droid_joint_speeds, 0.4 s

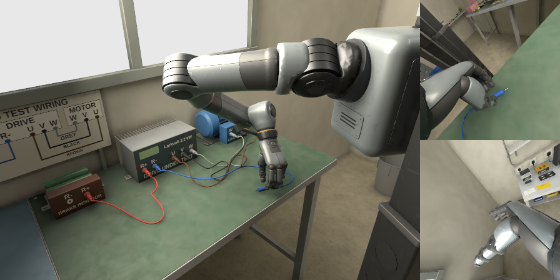R joints 6 86 51 122 -100 92 -56, 450 -306 566, 76 52 -39, 42 -85 -32, 96, tips 17 -13 122, 29 106 123, 6 107 125, -18 107 121. L joints 40 85 -79 122 -84 78 56, 226 254 34, 1 9 -100, 97 23 3, 22, tips 17 -28 123, 25 -67 124, 6 -66 124, -13 -40 67. Torso joints 677. Base. Camera -474 518 566, 88 -11 -46, -14 -99 -3

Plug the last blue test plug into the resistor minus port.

[0.00, 0.01, -0.01, 0.00, 0.00, -0.01, 0.01, 0.00, 0.000, 0.000, 0.000, 0.000, 0.000, 0.000, 0.000, 0.000, 0.000, 0.000, 0.000, 0.000, -0.06, -0.11, -0.04, -0.14, -0.07, -0.06, -0.04, 0.83, 0.000, -0.006, 0.000, 0.000, 0.003, 0.002, 0.000, 0.006, 0.003, 0.000, -0.003, 0.000, 0.000, 0.000, 0.000, 0.000]
